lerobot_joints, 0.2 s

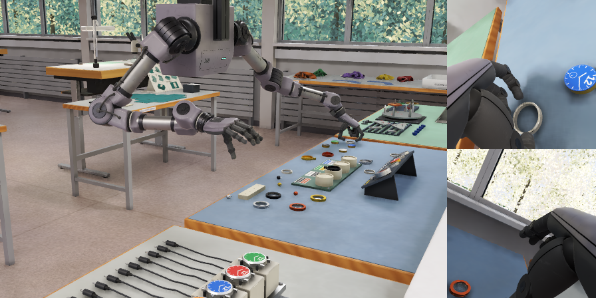R joints -42 22 135 -25 -22 55, 363 -300 190, 61 13 -78, 79 -16 59, 96, tips 15 -12 123, 26 105 124, 5 106 125, -16 106 122, -40 102 103. L joints 7 51 54 62 -39 -15, 418 723 8, 0 0 -100, -95 -31 0, 29, tips 15 -16 108, 24 -76 110, 5 -44 74, -11 -40 66, -27 -38 59. Torso joints 547. Base. Camera 1038 -1641 563, -47 85 -24, 87 49 1
{"right_j1.pos": -42.0, "right_j2.pos": 22.1, "right_j3.pos": 135.1, "right_j4.pos": -24.6, "right_j5.pos": -22.2, "right_j6.pos": 54.7, "right_grip.pos": 100, "right_thumb_x.pos": 15.0, "right_thumb_y.pos": -12.0, "right_thumb_z.pos": 123.1, "right_index_x.pos": 25.9, "right_index_y.pos": 105.4, "right_index_z.pos": 124.4, "right_middle_x.pos": 5.0, "right_middle_y.pos": 106.3, "right_middle_z.pos": 125.3, "right_ring_x.pos": -16.1, "right_ring_y.pos": 106.2, "right_ring_z.pos": 121.7, "right_little_x.pos": -39.7, "right_little_y.pos": 102.0, "right_little_z.pos": 103.2, "left_j1.pos": 7.3, "left_j2.pos": 51.3, "left_j3.pos": 54.4, "left_j4.pos": 62.5, "left_j5.pos": -38.9, "left_j6.pos": -15.0, "left_grip.pos": 30, "left_thumb_x.pos": 15.4, "left_thumb_y.pos": -16.4, "left_thumb_z.pos": 108.4, "left_index_x.pos": 23.6, "left_index_y.pos": -76.2, "left_index_z.pos": 109.6, "left_middle_x.pos": 5.0, "left_middle_y.pos": -43.7, "left_middle_z.pos": 74.1, "left_ring_x.pos": -11.3, "left_ring_y.pos": -40.3, "left_ring_z.pos": 65.7, "left_little_x.pos": -27.1, "left_little_y.pos": -37.7, "left_little_z.pos": 59.2, "t1.pos": 546.5, "forward.pos": 0.0, "left.pos": 0.0, "turn_left.pos": 0.0}

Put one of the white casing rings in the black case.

{"right_j1.pos": -42.0, "right_j2.pos": 22.1, "right_j3.pos": 135.1, "right_j4.pos": -24.6, "right_j5.pos": -22.2, "right_j6.pos": 54.7, "right_grip.pos": 100, "right_thumb_x.pos": 15.0, "right_thumb_y.pos": -12.0, "right_thumb_z.pos": 123.1, "right_index_x.pos": 25.9, "right_index_y.pos": 105.4, "right_index_z.pos": 124.4, "right_middle_x.pos": 5.0, "right_middle_y.pos": 106.3, "right_middle_z.pos": 125.3, "right_ring_x.pos": -16.1, "right_ring_y.pos": 106.2, "right_ring_z.pos": 121.8, "right_little_x.pos": -39.7, "right_little_y.pos": 102.0, "right_little_z.pos": 103.2, "left_j1.pos": 8.3, "left_j2.pos": 50.6, "left_j3.pos": 53.0, "left_j4.pos": 62.4, "left_j5.pos": -38.6, "left_j6.pos": -16.3, "left_grip.pos": 30, "left_thumb_x.pos": 15.5, "left_thumb_y.pos": -16.3, "left_thumb_z.pos": 108.0, "left_index_x.pos": 23.5, "left_index_y.pos": -76.9, "left_index_z.pos": 109.6, "left_middle_x.pos": 5.0, "left_middle_y.pos": -43.4, "left_middle_z.pos": 73.8, "left_ring_x.pos": -11.4, "left_ring_y.pos": -40.3, "left_ring_z.pos": 65.8, "left_little_x.pos": -27.1, "left_little_y.pos": -37.7, "left_little_z.pos": 59.3, "t1.pos": 546.5, "forward.pos": 0.1, "left.pos": -0.1, "turn_left.pos": 0.0}
